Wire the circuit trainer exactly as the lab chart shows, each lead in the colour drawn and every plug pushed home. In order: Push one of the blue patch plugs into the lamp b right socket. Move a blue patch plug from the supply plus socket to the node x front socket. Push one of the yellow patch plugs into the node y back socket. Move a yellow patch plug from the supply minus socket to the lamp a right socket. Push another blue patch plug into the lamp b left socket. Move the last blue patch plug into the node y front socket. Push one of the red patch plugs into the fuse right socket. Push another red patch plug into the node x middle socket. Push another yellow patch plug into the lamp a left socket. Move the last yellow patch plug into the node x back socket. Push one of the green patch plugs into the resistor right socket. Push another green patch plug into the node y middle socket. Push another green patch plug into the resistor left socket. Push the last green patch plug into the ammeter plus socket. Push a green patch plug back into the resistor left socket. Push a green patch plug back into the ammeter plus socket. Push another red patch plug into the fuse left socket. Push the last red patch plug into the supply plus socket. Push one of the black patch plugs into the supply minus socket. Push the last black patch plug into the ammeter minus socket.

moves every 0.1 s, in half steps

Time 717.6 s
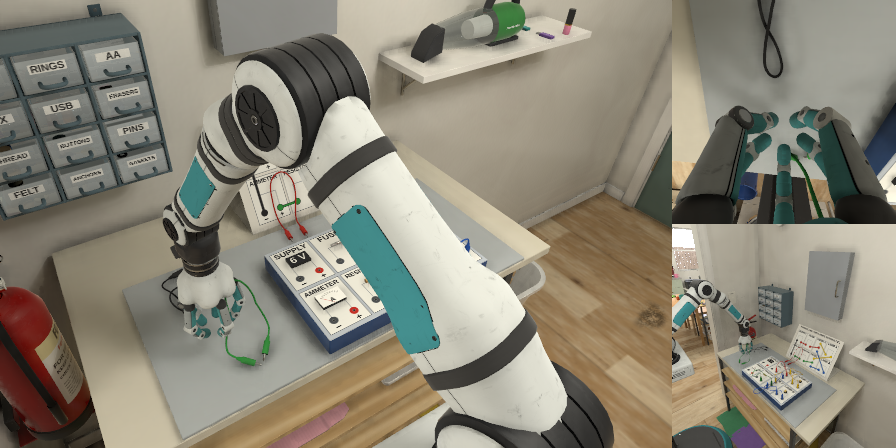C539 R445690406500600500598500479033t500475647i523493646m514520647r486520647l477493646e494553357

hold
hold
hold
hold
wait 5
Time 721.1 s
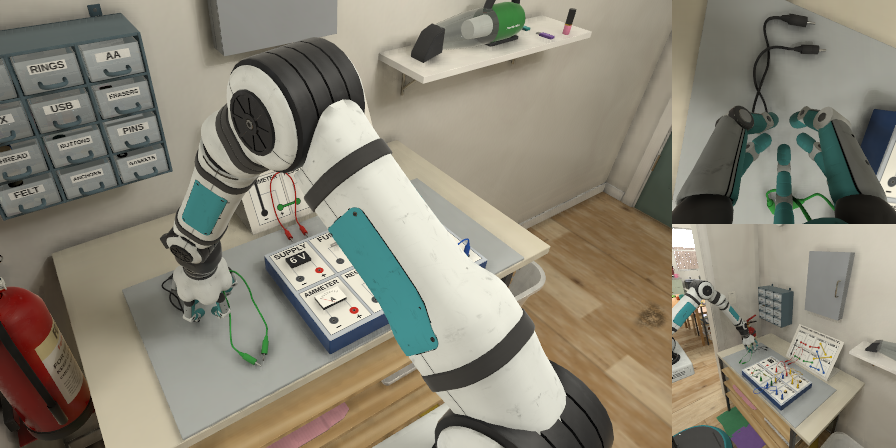C539 R438691421487594530599516494033t500475647i523493646m514520647r486520647l477493646e493553356

hold
hold
hold
hold
hold
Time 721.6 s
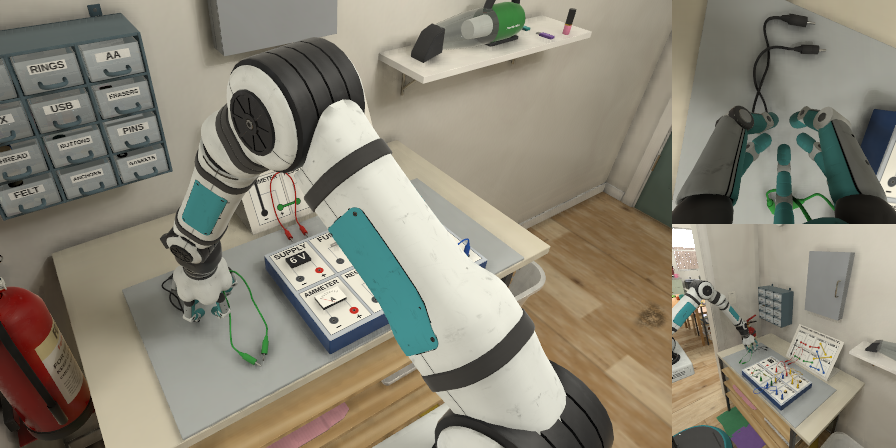C539 R438691421487594530599516494033t500475647i523493646m514520647r486520647l477493646e493553356

hold
hold
hold
hold
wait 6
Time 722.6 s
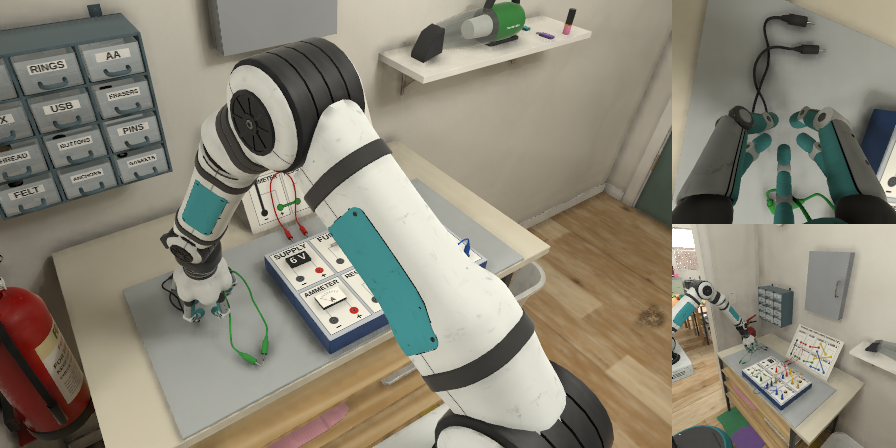C539 R438691421487594530599516494033t500475647i523493646m514520647r486520647l477493646e493553356

hold
hold
hold
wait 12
Rm505506499
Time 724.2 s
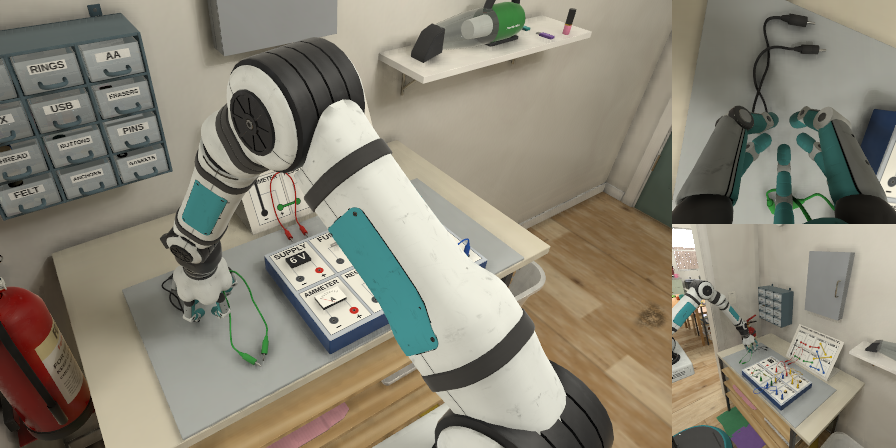C539 R438691421487594530599516494033t500475647i523493646m514520647r486520647l477493646e493553356

Rm508511502
Rm511515505
Rm511515504
Rm511516503
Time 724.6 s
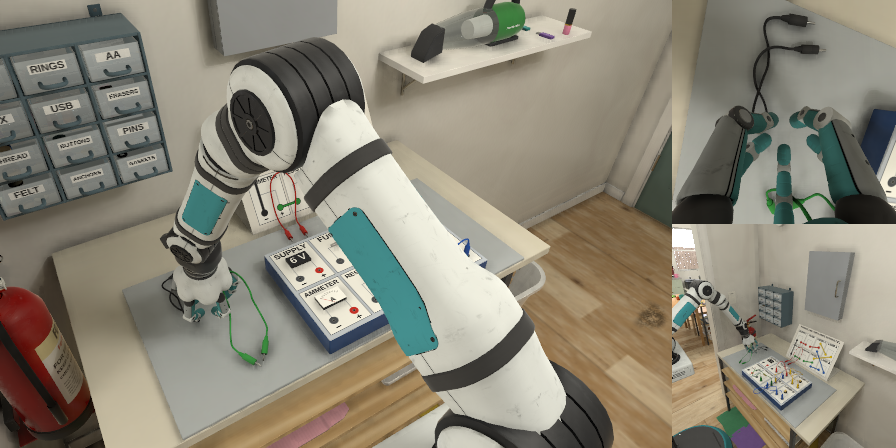C539 R438691421487594530599516494044t500475647i523493646m525534651r486520647l477493646e493553356

Rm511516501
Rm511516500
Rm512516499
Rm512516497
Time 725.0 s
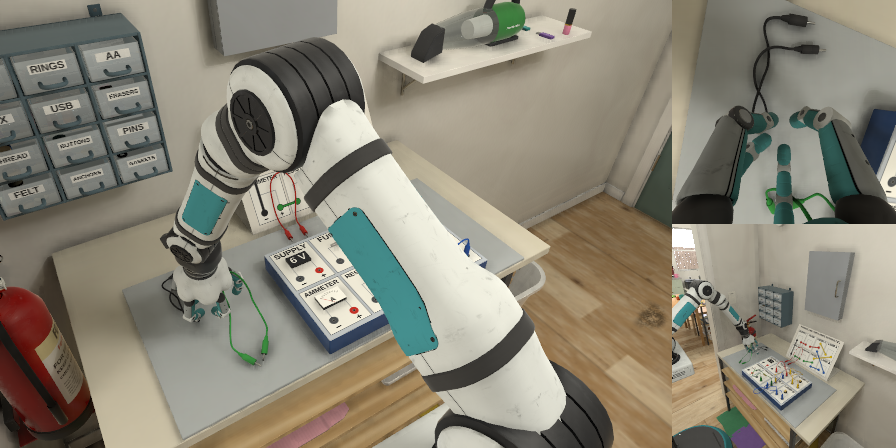C539 R438691421487594530599516494059t500475647i523493646m537552652r486520647l477493646e493553356

Rm512516496
Rm509513496
Rm507509498
Rm505506498
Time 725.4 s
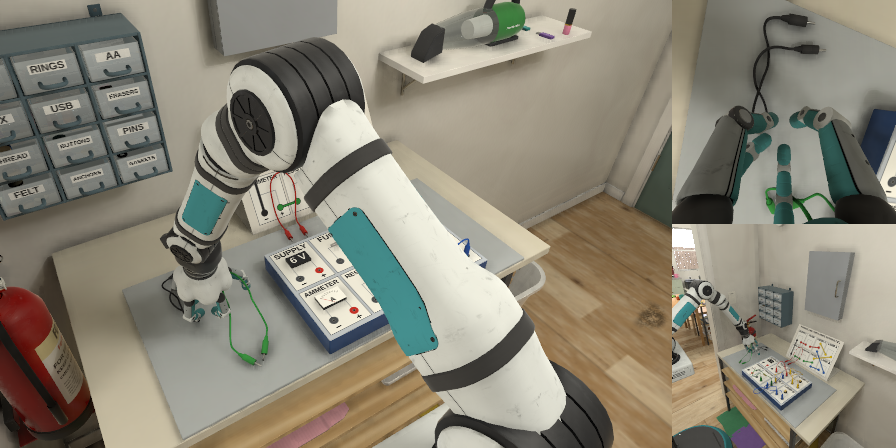C539 R438691421487594530599516494073t500475647i523493646m550569648r486520647l477493646e493553356

Rm503504499
hold
hold
hold
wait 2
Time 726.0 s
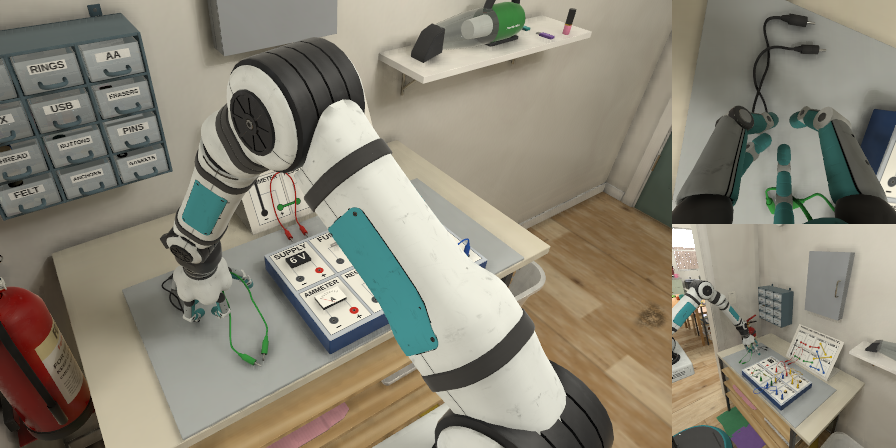C539 R438691421487594530599516494077t500475647i523493646m553573647r486520647l477493646e493553356

hold
hold
hold
hold
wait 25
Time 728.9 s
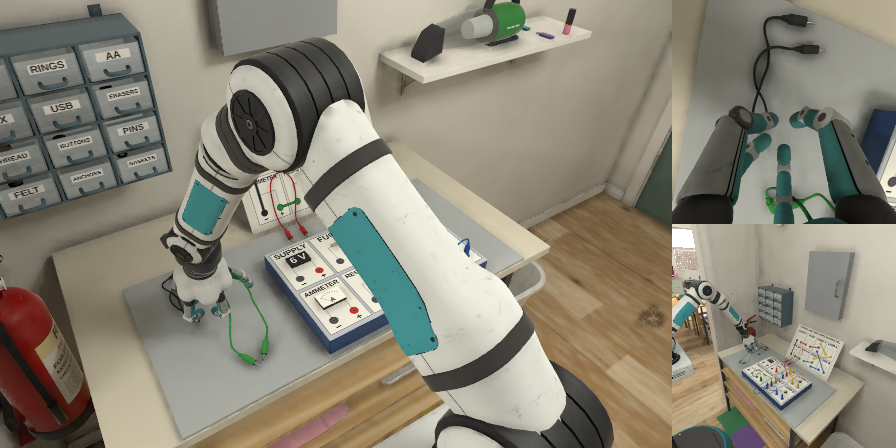C539 R438691421487594530599516494077t500475647i523493646m553573647r486520647l477493646e493553356

hold
R500492485496486501500
R498488469492470502500
R498484461490462503500
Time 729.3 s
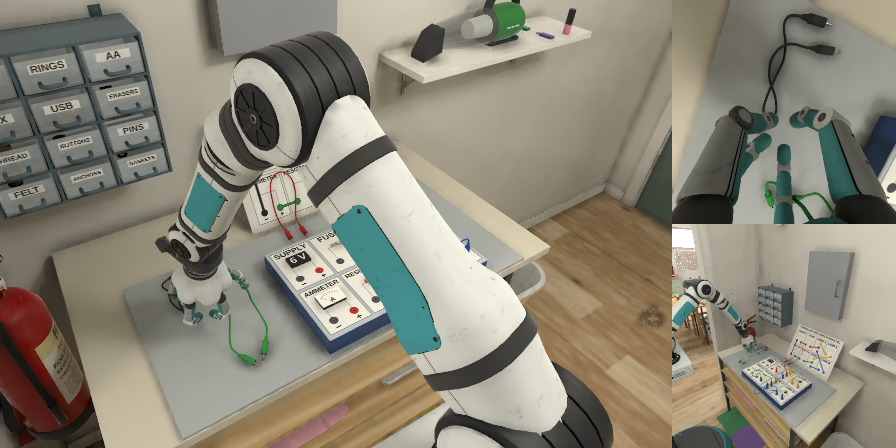C539 R438690417482595524598516507077t500475647i523493646m553573647r486520647l477493646e494552356

R503486458489458499500
R507486457490454492500
R511488458491454490500
R510486460496454493500
